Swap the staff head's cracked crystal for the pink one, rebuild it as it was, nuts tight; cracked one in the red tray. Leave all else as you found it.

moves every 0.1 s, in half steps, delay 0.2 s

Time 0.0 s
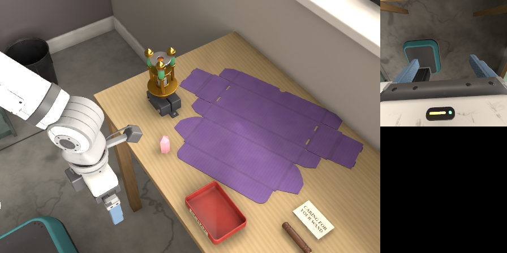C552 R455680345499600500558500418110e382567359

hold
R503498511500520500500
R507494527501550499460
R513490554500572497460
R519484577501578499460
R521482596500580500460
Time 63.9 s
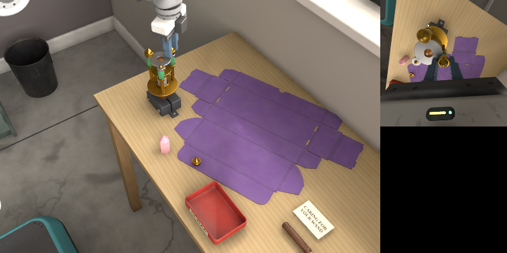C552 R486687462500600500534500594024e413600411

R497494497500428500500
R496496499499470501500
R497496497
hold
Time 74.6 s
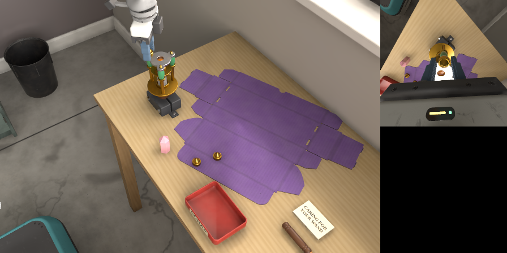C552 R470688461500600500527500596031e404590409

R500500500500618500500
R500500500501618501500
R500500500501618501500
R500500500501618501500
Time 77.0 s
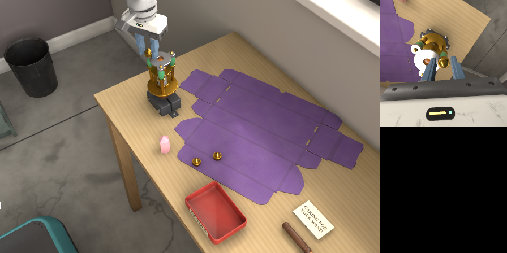C552 R470688461500600500414500551029e404590409

R500500500500382500500
R500500500499382499500
R497498500499382499500
R497500500499382499500
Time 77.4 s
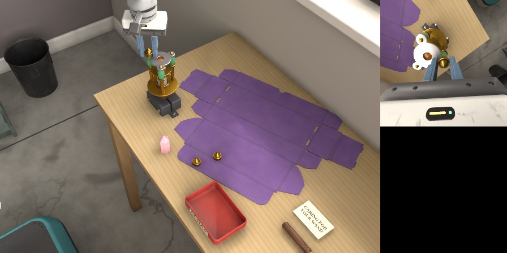C552 R470688461500600500401500486025e404590409

R497500500500382500500
R497500500500380500500
R497500500500380500500
R497500500500382500500
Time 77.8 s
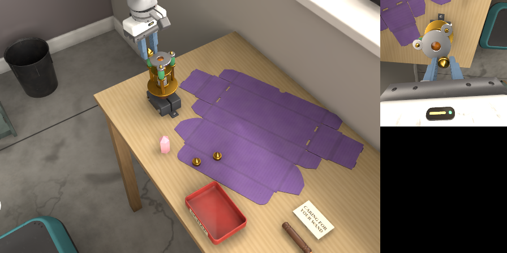C552 R470688461500600500435500424025e404590409

R496500499499382499500
R496500499499382499500
R497500497500382500500
R497500497500382500500
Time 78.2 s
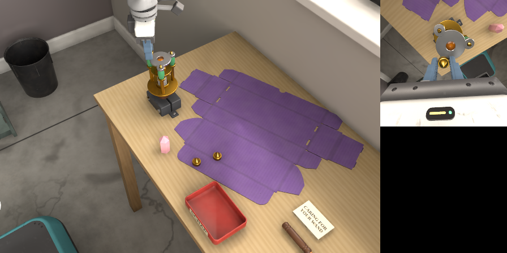C552 R470688461500600500513500401025e404590409

R497500497499380499500
R497500497499382499500
R497500497499382499500
R499500496497382497500
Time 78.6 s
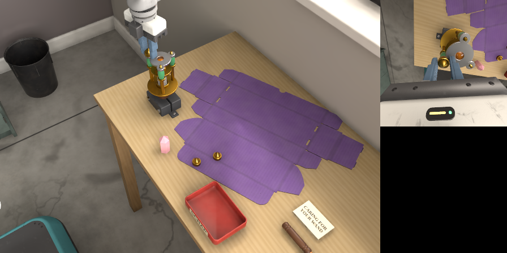C552 R470688461500600501583501444025e404590409

R499500496497382497500
R499500496497382497500
R499498496499380499500
R499500496499380499500
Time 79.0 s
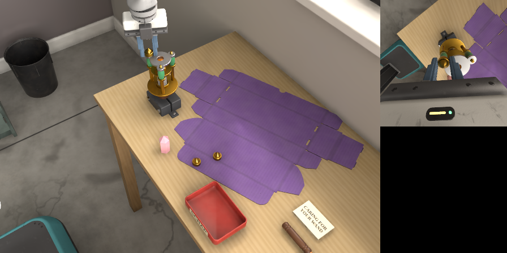C552 R470688461500600501594500533025e404590409

R500500497499382499500
R500500497500382497500
R500500497500382497500
R500498497499382499500
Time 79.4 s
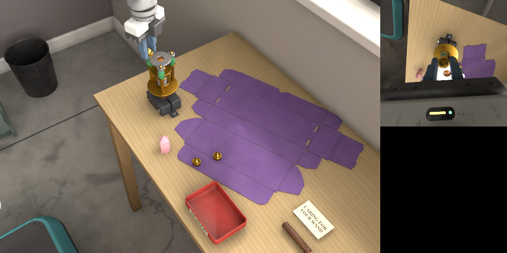C552 R470688461499600500539500592025e404590409

R500498497499388499500
R500498497499428499500
R501500499499470499500
hold
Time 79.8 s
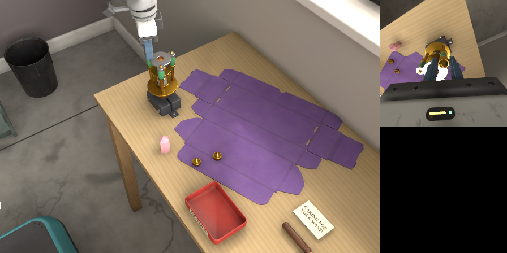C552 R470688461500600500462500592025e404590409

hold
R500500500500548500514
R500500500500594500506
R501500499500616500500
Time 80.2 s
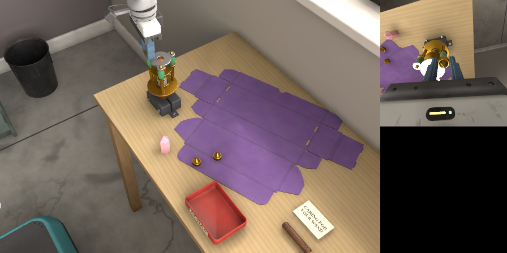C552 R470688461500600500458500591025e404590409

R499498499500618500500
R499498499500618500500
R500498500501618501500
R500500500501618501500
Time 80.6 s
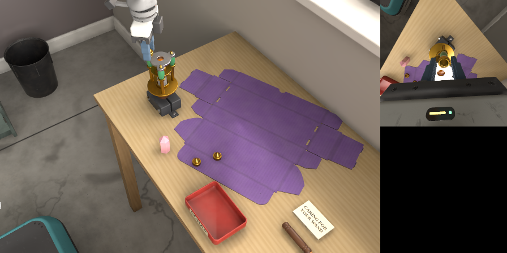C552 R470688461500600500537500593031e404590408

R500500500501618501500
R500500500500618500500
R500500500500618500500
R500500500501618501500
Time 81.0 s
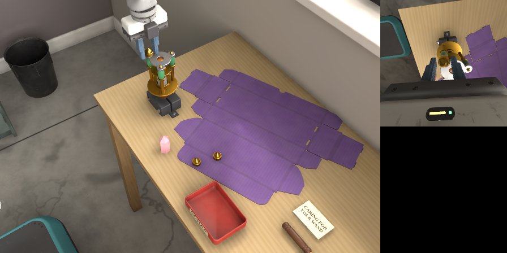C552 R470688461500600501594500535031e404590408

R497500500501618501500
R499498499501620501500
R500500500501620501500
R500500500501618501500
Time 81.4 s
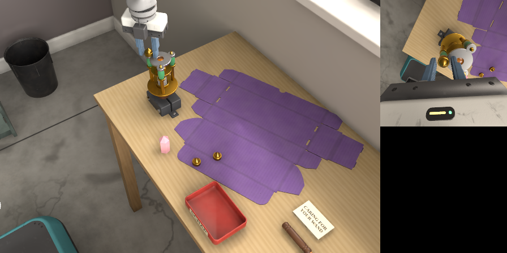C552 R470688461500600500593500464031e404590408

R500500500501618501500
R500498500501618501500
R500498500501618501500
R500500500501618501500
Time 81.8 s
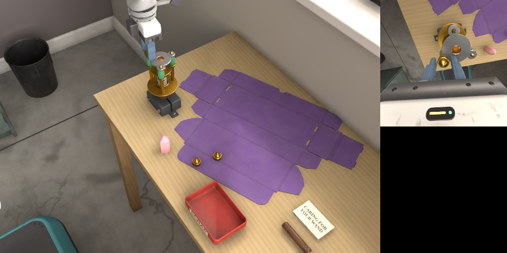C552 R470688461500600500535500406031e404590408

R500500500500618500500
R499500499500618500500
R499500499501618501500
R500500500501618501500
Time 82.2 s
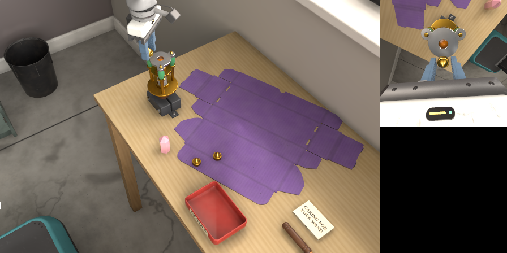C552 R470688461500600500455500411031e404590409

R500500500501618501500
R500500500501618501500
R500498500501618501500
R500498500500618500500
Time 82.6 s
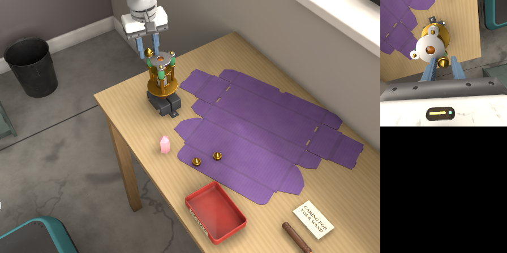C552 R470688461500600500404500474031e404590409

R500500500500604500485
R500500500500526500500
R499498499500442500500
R499498499499392499500
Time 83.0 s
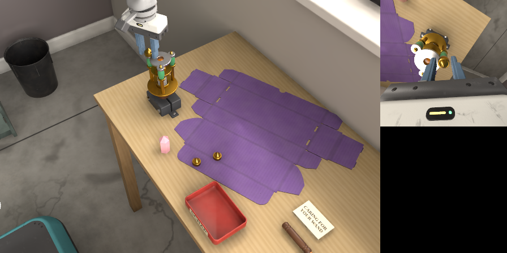C552 R470688461500600500414500551028e404590409

R499498499499382499500
R499498499499380499500
R499498499500382500500
R499498499500382500500
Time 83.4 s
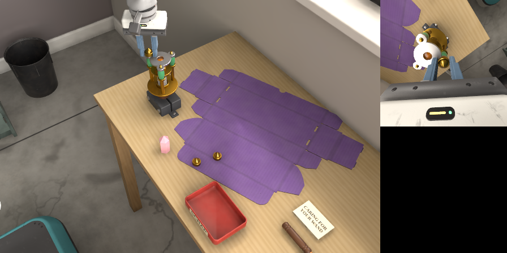C552 R470688461500600500400500496025e404590409

R497498500499382499500
R497498500499380499500
R497498500499380499500
R497498500500382500500
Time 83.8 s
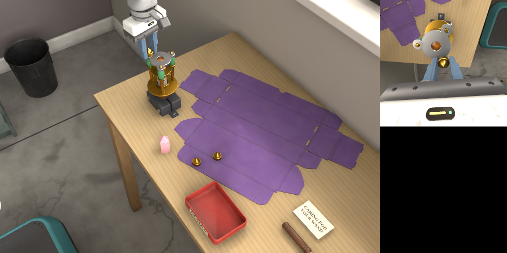C552 R470688461500600500435500424025e404590409

R496498499500382500500
R497498497497382500500
R497498497497382500500
R497500497499382499500
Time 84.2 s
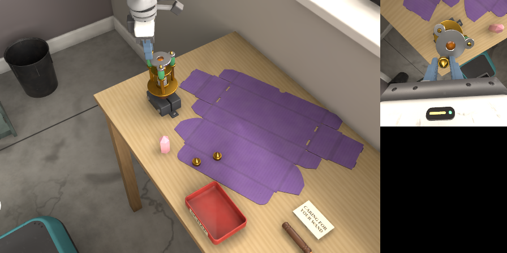C552 R470688461500600501513501401024e404590408

R497500497499380499500
R497500497499380499500
R497500497497382500500
R499500499497382500500
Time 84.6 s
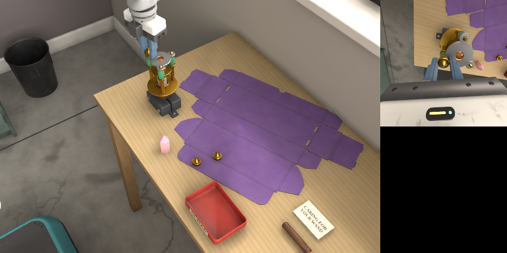C552 R470688461500600501583500444024e404590408

R499500499499382499500
R499500499499382499500
R499500499499382499500
R499500499499380499500
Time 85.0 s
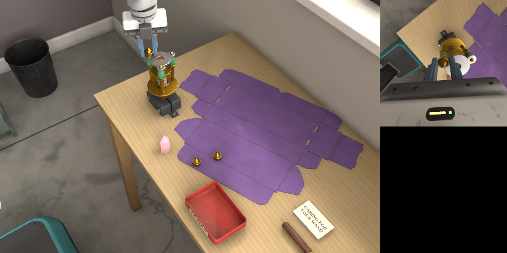C552 R470688461500600500597500523024e404590409

R499500499500382500500
R499500499500382500500
R499500499499382499500
R499500499499382499500
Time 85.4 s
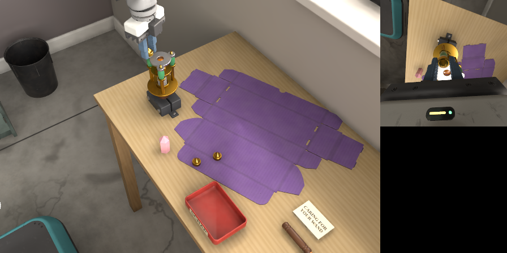C552 R470688461500600500539500592024e404590409

R499500499499388499500
R499500499500428500504
R499500499500470500500
hold
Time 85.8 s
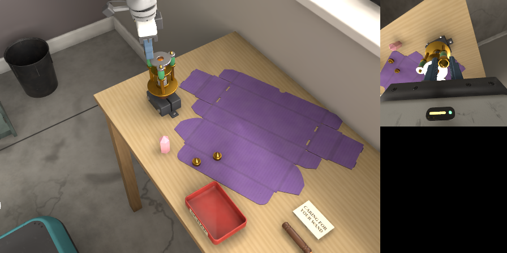C552 R470688461500600500469500595024e404590409

hold
hold
hold
R499500499500548500514
R499500499500594500508
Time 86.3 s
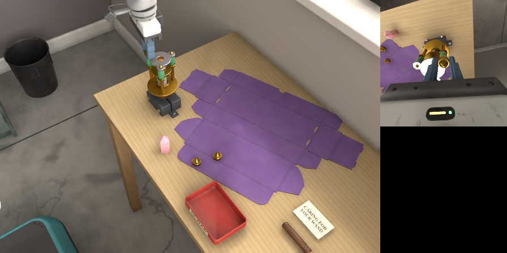C552 R470688461500600500456500590024e404590408

R499500499500618500500
R499500499501620501500
R500498500501620501500
R501498499501618501500
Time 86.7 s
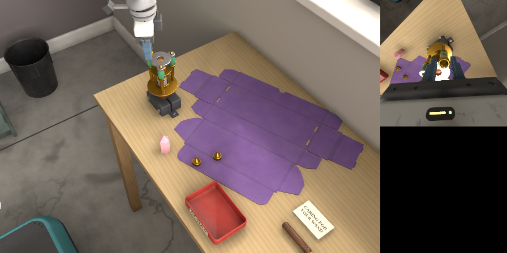C552 R470688461500600500517500599032e403590408

R500500500500618500500
R500500500500618500500
R500500500501618501500
R500500500501618501500
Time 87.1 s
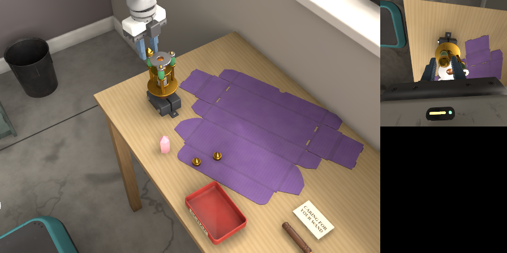C552 R470688461501600500584499554032e403590409

R500500500501620501500
R500498500501618501500
R500498500501618501500
R500498500501618501500
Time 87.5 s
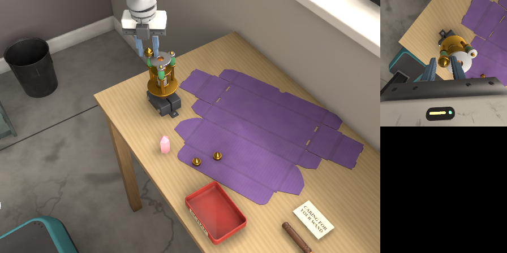C552 R470688461500600500599500483032e404590409

R500500500501618501500
R500500500501618501500
R499500499500618503500
R499500499500618503500
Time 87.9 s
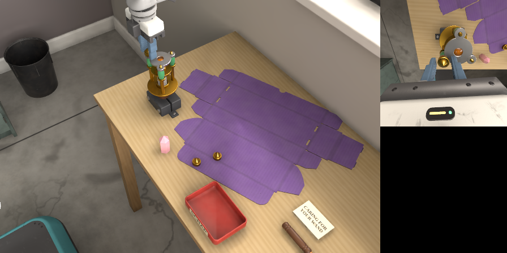C552 R470687461500600500554500416032e404590408

R500500500500618500500
R500500500500618500500
R500498500500618500500
R500500500501620501500
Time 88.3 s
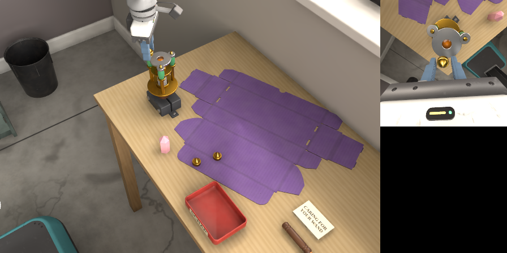C552 R470688461500600500474500403032e404590409

R500500500501620501500
R500500500500618500500
R500498500500618500500
R500498500500618500500
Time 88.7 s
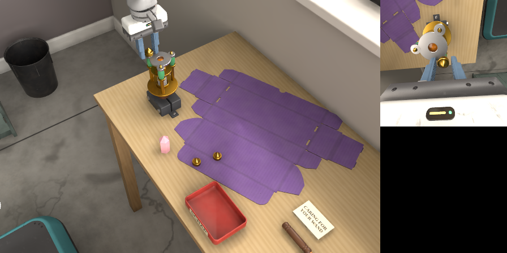C552 R470688461500600500411500455032e404590409

R500498500503618500500
R500500500500602500485
R499500499500526500500
R499500499500440500500
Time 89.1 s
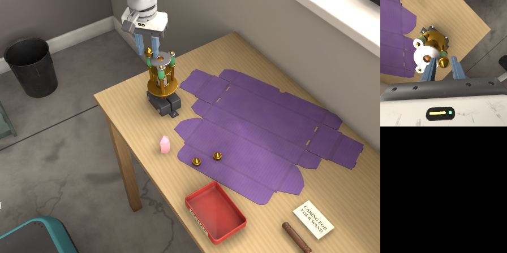C552 R470688461500600500410500544032e404590409

R500498500500392500500
R500498500499382499500
R500498500499382499500
R499498501500382500500
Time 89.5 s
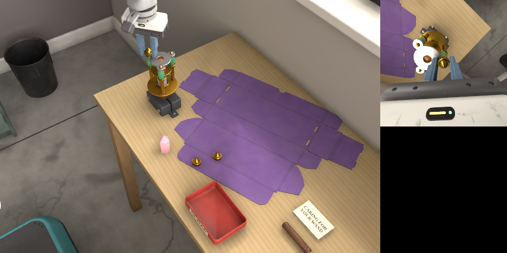C552 R470688461500600500400500507024e404590409

R497498500500382500500
R497498500500382500500
R499498499500380500500
R499498499500380500504
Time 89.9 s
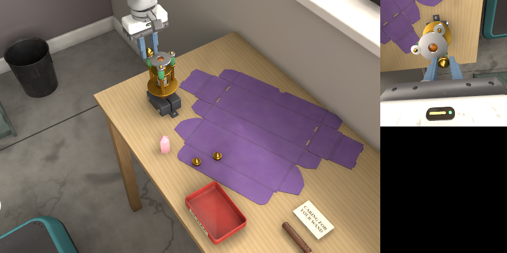C552 R470688461500600500421500439024e404590409

R499498499499382499500
R499498499499382499500
R497498497499382499500
R497498497499382499500
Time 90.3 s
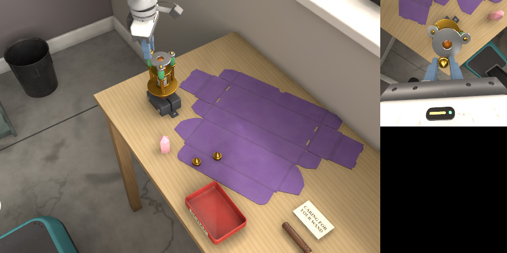C552 R470688461500600500503500400024e404590409

R497498497499382499500
R497498497499382499500
R497498497499382499500
R497498497499382499500
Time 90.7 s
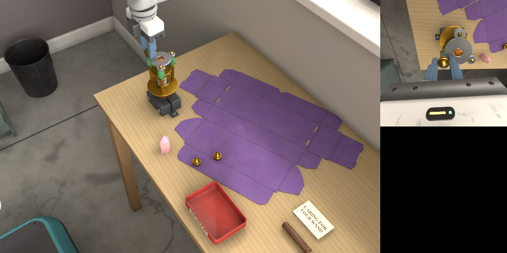C552 R470687461500600501569500428024e404590408

R497500497499382499500
R497500497499380499500
R499500496497380497500
R499498496497382497500
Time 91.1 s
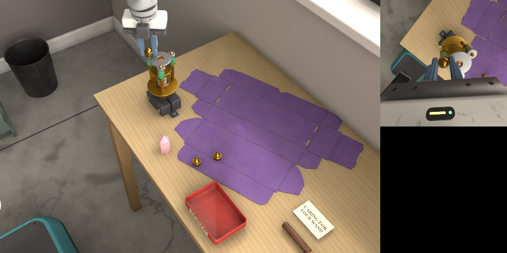C552 R470687461499600501599500513024e404590409

R500498497499382499500
R500498497499382499500
R500498497499382499500
R500500497499382499500
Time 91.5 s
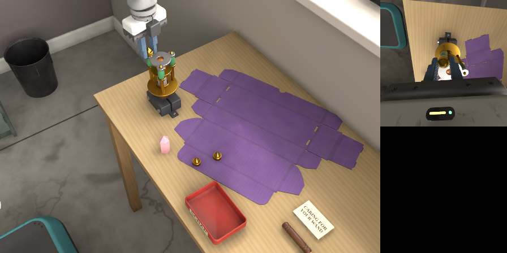C552 R470687461500600500565500576024e404590409

R500498497499382499500
R500498497499388499500
R499500499500428500500
R499500499500470500500
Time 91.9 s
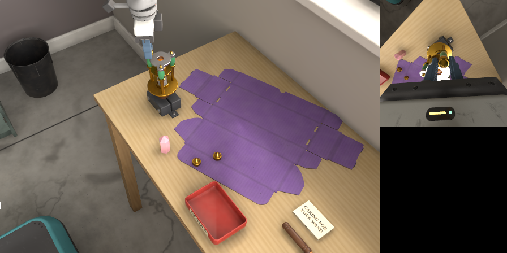C552 R470687461500600500488500599024e404590409

hold
hold
R499500499500548500515
R499500499500594500508
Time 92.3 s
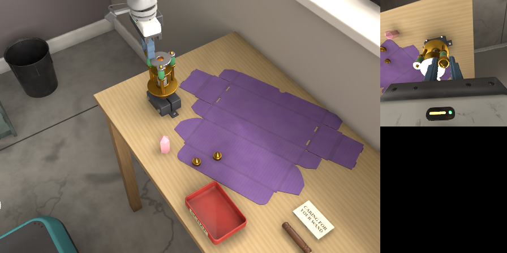C552 R470687461500600500457500590024e404590409

R499500499500616500500
R500498500500618500500
R500498500500618500500
R500498500501618501500
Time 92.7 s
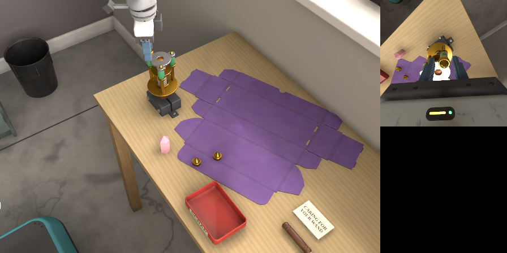C552 R470687461500600500517500599034e404590408

R500500500501618501500
R500500500501618501500
R500500500500618500500
R500500500500618500500
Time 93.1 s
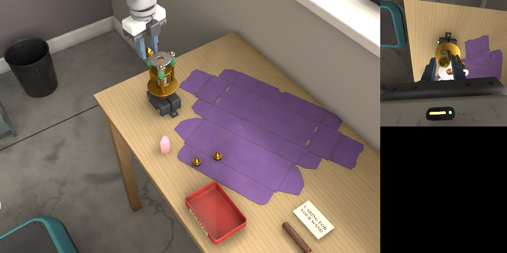C552 R470687461500600500578500562032e404590408

R500500500501618501500
R500500500501618501500
R499498499501618501500
R499498499501618501500
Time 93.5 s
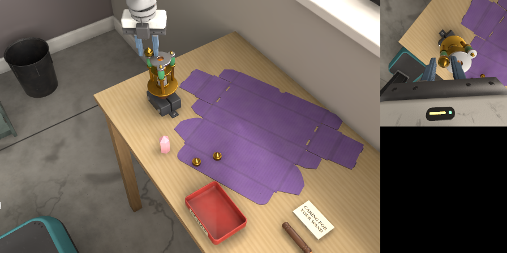C552 R470687461500600500599500484032e404590408

R500500500501618501500
R500500500500618503500
R500500500500618503500
R500500500500620500500
